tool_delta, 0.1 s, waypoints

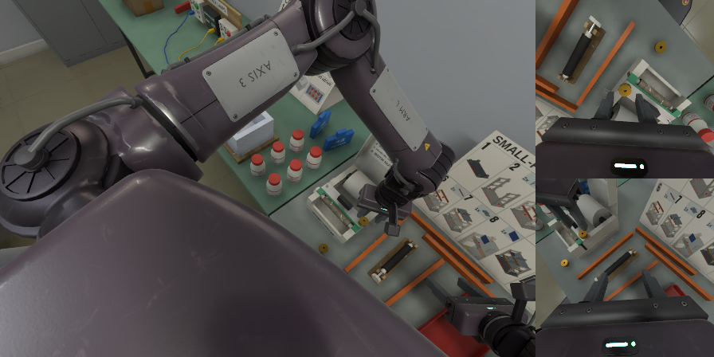R 402 593 60, 2 76 65, 100 0 -3, 61. L 278 636 238, 0 100 0, -94 0 34, 38. Base. Camera 768, 0 87 49, 100 0 0

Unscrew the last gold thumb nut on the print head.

R499500501500500499500 L501501501500500501500 B500500500
